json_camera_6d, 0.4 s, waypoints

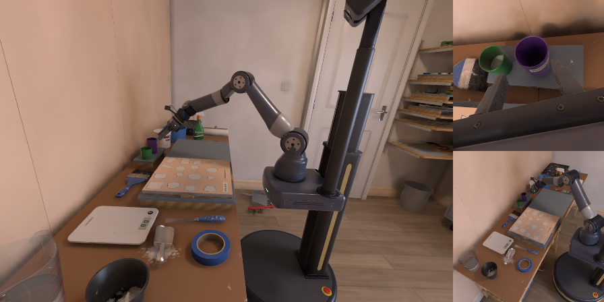R -366 -83 1147, -73 68 2, -27 -32 91, 65. Base. Camera 484, 7 -94 -34
{"arm": {"position": [-0.366, -0.083, 1.147], "rotation": [-0.621, -0.659, -0.424, -0.274, -0.324, 0.905], "gripper": 0.065}, "base": [0.000, 0.000, 0.000]}

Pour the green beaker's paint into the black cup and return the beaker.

{"arm": {"position": [-0.368, -0.081, 1.118], "rotation": [-0.754, -0.614, -0.233, -0.033, -0.319, 0.947], "gripper": 0.065}, "base": [0.000, 0.000, 0.000]}
